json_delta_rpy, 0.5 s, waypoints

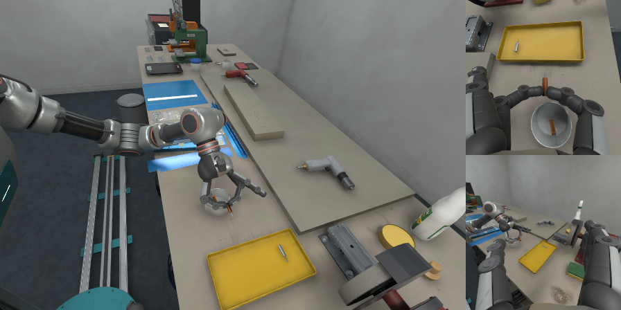R 402 -306 1192, 81 58 -7, 58 -80 12, 126, tips 0 -75 145, 23 74 147, 0 74 147, -23 74 147. L 565 -9 973, 16 -68 -72, -98 -3 -20, 3, tips 0 13 129, 23 -92 138, 0 -7 131, -23 -92 138. Camera 417 -327 1459, 31 68 -66, 93 -35 8

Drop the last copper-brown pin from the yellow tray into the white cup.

{"right": {"position": {"x": 0.1, "y": 0.1, "z": 0.1}, "rotation": {"roll": -0.1, "pitch": 0.0, "yaw": 0.0}}, "left": {"position": {"x": -12.9, "y": 51.5, "z": -15.9}, "rotation": {"roll": -2.0, "pitch": 0.2, "yaw": 8.8}, "grip": 0.00, "thumb": {"thumb_x": 0.0, "thumb_y": -2.4, "thumb_z": -1.0}, "index": {"index_x": 0.0, "index_y": 0.1, "index_z": 0.1}, "middle": {"middle_x": 0.0, "middle_y": 3.5, "middle_z": -2.4}, "ring": {"ring_x": 0.0, "ring_y": 0.1, "ring_z": 0.1}}}
